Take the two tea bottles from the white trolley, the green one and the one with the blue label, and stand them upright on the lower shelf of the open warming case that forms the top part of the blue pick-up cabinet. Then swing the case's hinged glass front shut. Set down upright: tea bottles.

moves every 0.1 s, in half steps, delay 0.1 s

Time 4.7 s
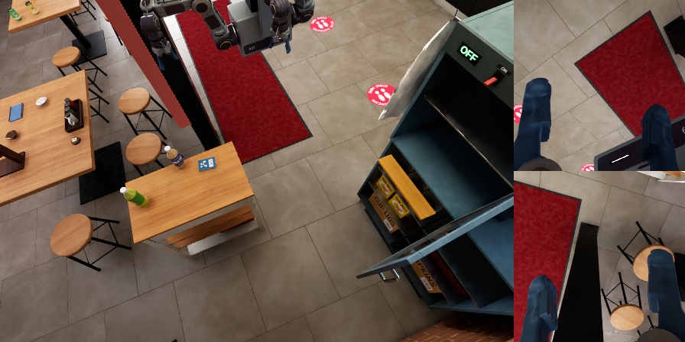C563 R372700501501600492438495422072e422650532 L502701507494600498412496547072e531653561

R530578419495478482500
R549614392492470473500
R569650375488466462500e458558410
R594682368482466451500e450578398
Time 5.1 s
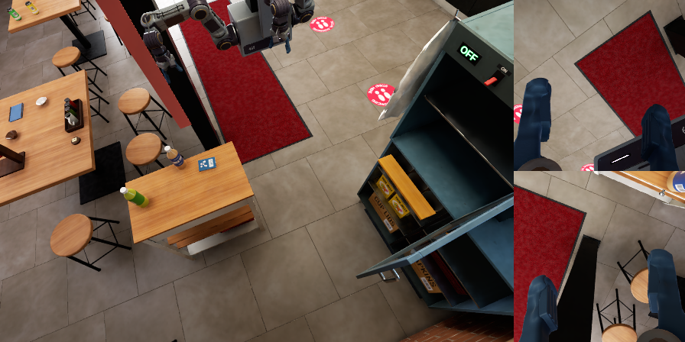C563 R375710491510599492446498416072e419653526 L502701507494600498412496547072e531653561

R616708374475472441500e444598393
R634722386468484432500e435618398
R642722403463500425500e428636410
R642706418457518423500e422648429
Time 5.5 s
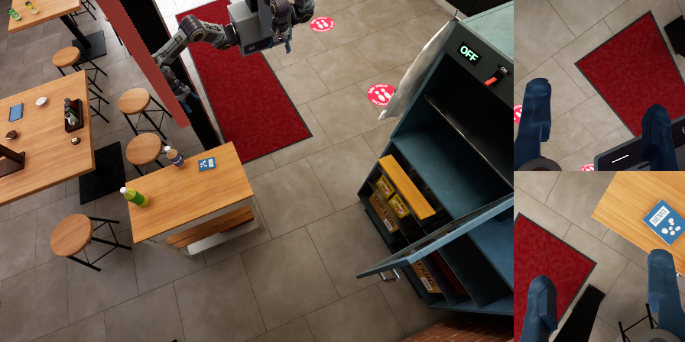C563 R394744468543589485462503408072e410667510 L502701507494600498412496547072e531653561

R624680430453540423500e418654454
R592650438450562430500e416656479
R547620442450584439500e416650503
R499586443452600451500
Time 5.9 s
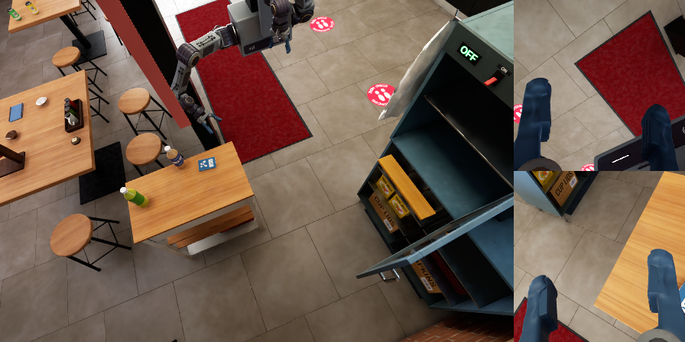C563 R414773456568558456446501416072e398690500 L502701507494600498412496547072e531653561

R454556445456610461500
R410532452462616473500e427598558
R372516469469618482500e432580566
R342504486475618492500e437558571
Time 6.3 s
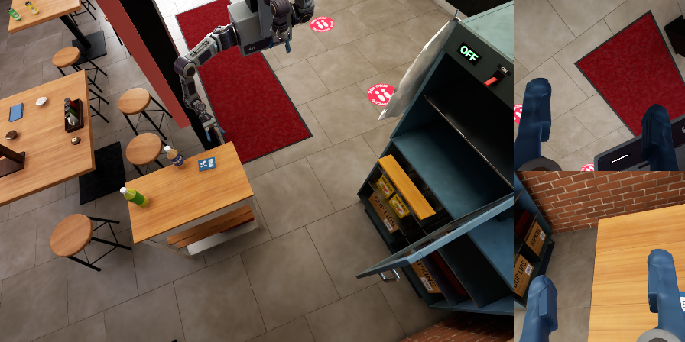C563 R409782448541530414410502457072e386710505 L502701507494600498412496547072e531653561

R327494508482612497500e446544568
R321486525486606503500e454530565
R331480538489596504500e460520563
R347474547491584507500e467514556
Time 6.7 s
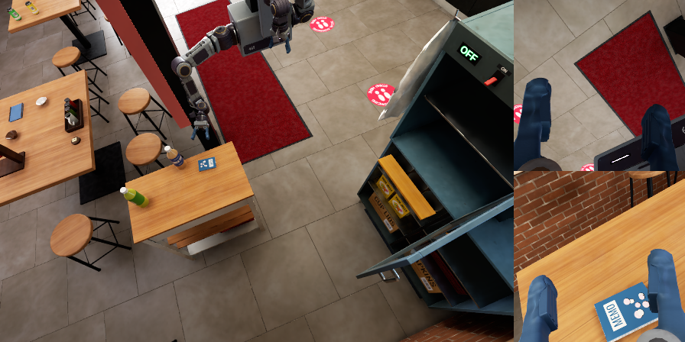C563 R383782448487520403401502514072e377718515 L502701507494600498412496547072e531653561

R371474547495570507500
R397476542495554507500
R427480532498538506500
R457488519498524504500
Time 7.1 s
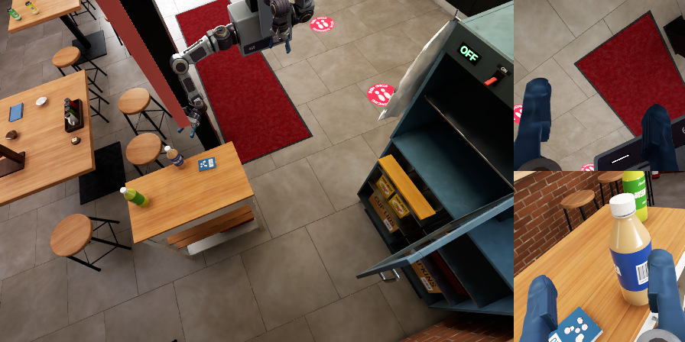C563 R364778455453517413412501548072e372719523 L502701507494600498412496547072e531653560

hold
R492498503
hold
hold
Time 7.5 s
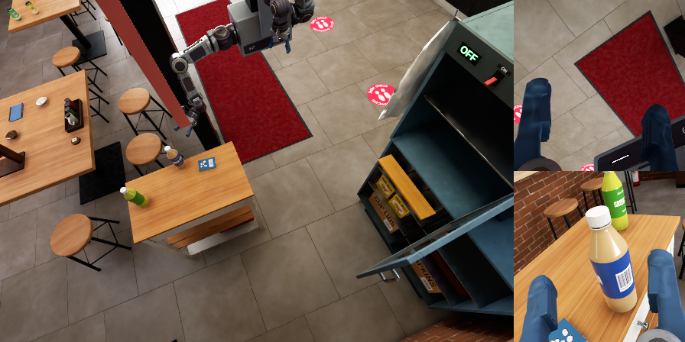C563 R360777457446516417416500555072e371719525 L502701507494600498412496547072e531653560

hold
L500502500
R500510500e498512504 L500510500e499510502
R500524500e498528504 L500524500e499526502
R500544500e500544500 L500544500e502542501
R500560500e506556492 L500562500e508554497
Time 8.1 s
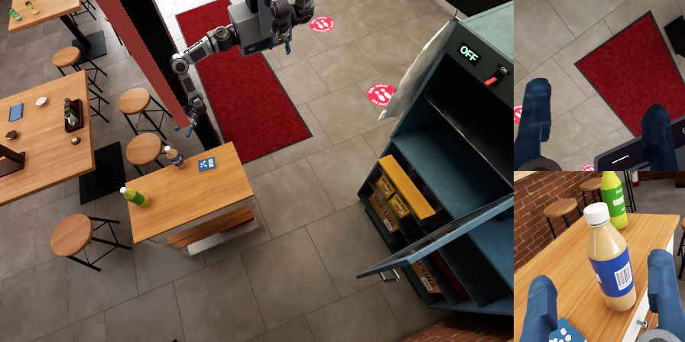C563 R360779457446516417416500555072e371720525 L502703507494600498412496547072e532654560

R500568500e507562490 L500568500e511560494
R500566500e505562493 L500566500e506560496
R500562500e501560498 L500560500e503560497
R500558500e500558500 L500558500e500558500
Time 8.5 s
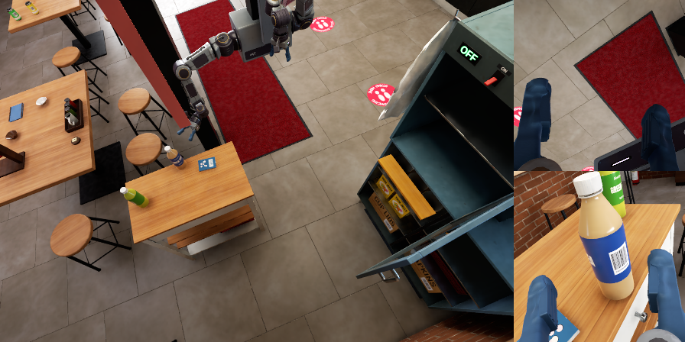C563 R360790457446516417416500555072e372729523 L502713507494600498412496547072e533663560

R500556500e499558502 L500556500e499558502
R500554500e498556504 L500556500e497558503
R500546500e493554512 L500548500e491556507
R500532500e493540512 L500532500e489542506
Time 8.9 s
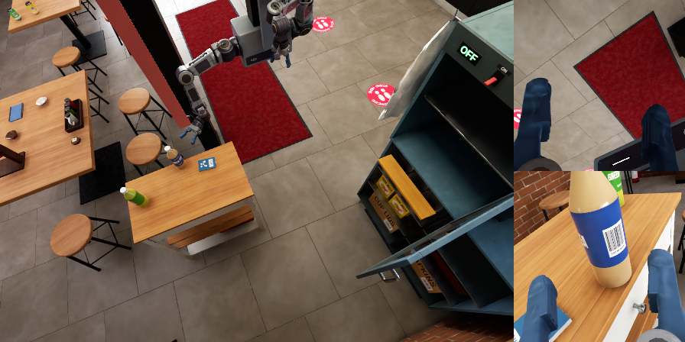C563 R360798457446516417416500555072e372738523 L502722507494600498412496547072e533672560

hold
R500506500
L500502500
hold
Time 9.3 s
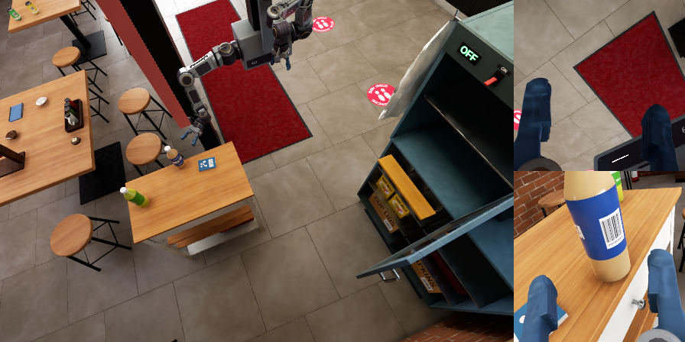C563 R360801457446516417416500555072e371743525 L502725507494600498412496547072e531677561

hold
R488500482 L511504509494502499500
R475500461 L526506520485506500500
R459498434 L546510535474510500500
R448498419 L561512546466514498500
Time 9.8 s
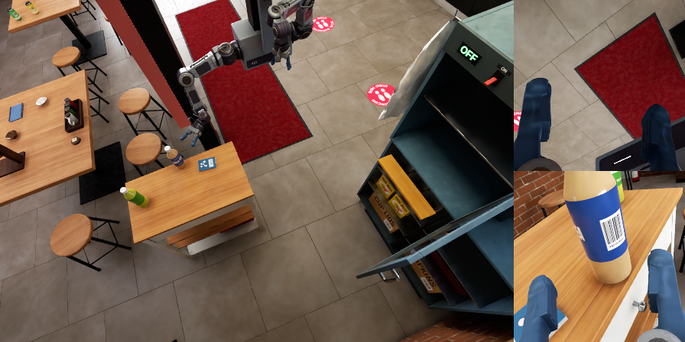C563 R358801454446515417416500555072e371743525 L503725508494600496413497548072e535677561

R443498416 L567512553460516498500
R445498422 L567512553460518498500
R451498431 L557510544466514498500
R456500435 L544508534474510500500
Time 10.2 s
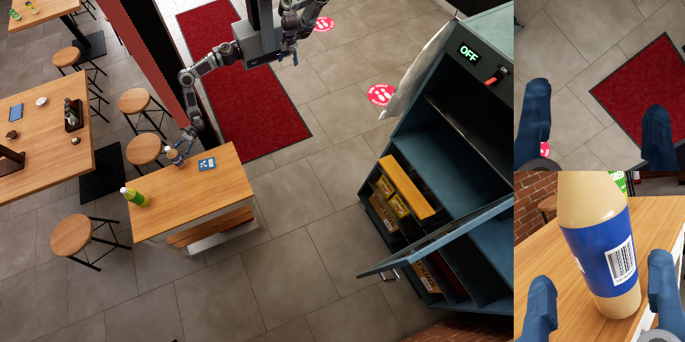C563 R350801442446515417416500554072e373743522 L512727515494597477417508555072e556677569

R462500442 L526506520485506500500
R467500451
R478500466
hold
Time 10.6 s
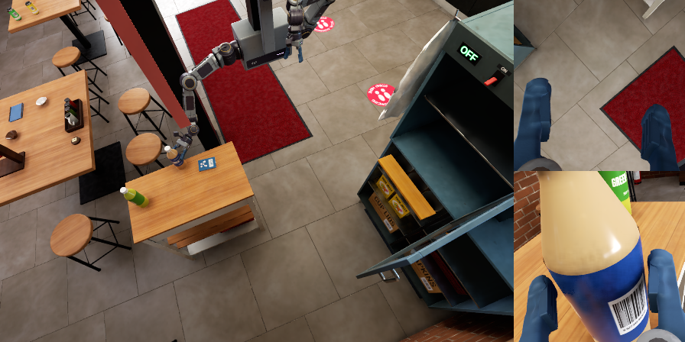C563 R344801432446515417416500554072e376744516 L518728520493594466419515557072e566680575

hold
R501502498501500498460
R500500500500500500460
R500500500500500500460
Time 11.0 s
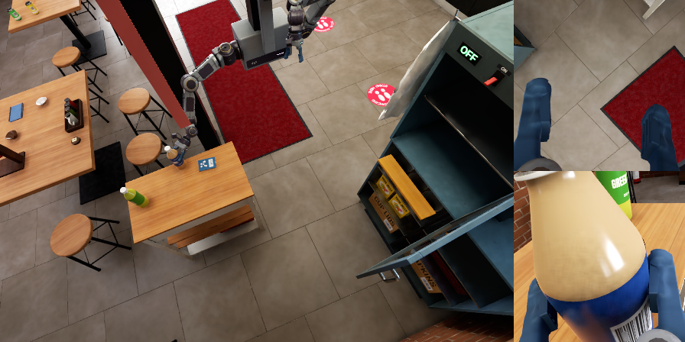C563 R342801430446516417416500555072e377745515 L518728520493594466419515557072e566680576

R500500500500500500460
R501500498500500500490
R501500498500500500490
R502498501500500500490
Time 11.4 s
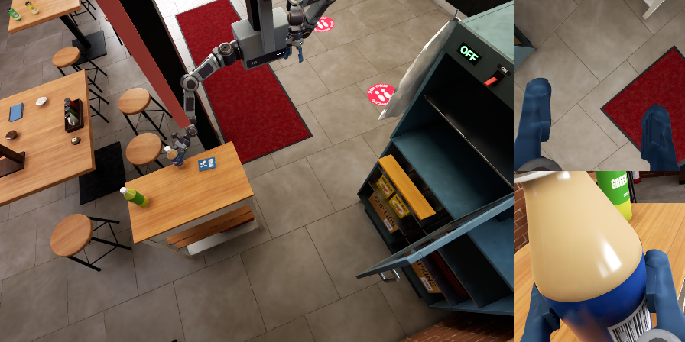C563 R342801430446516417416500555066e377745515 L518728520493594466419515557072e566680575

R504478502
R507454505
R518430508498494499500
R538416512498486499500
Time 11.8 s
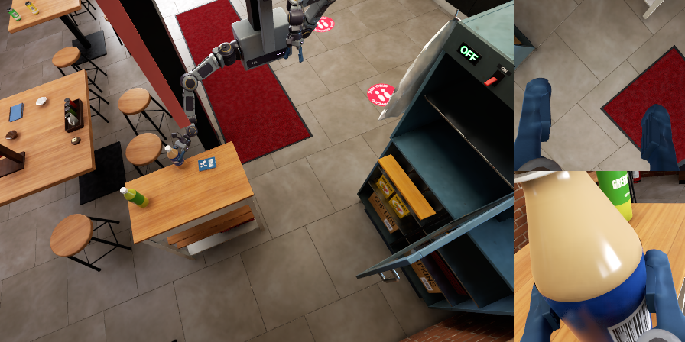C563 R343799431446516418416500555066e376743517 L518728520493594466419515557072e566680576

R569414517498472499500
R595416522498460499500
R614416523496452500500
R624416525496450500500
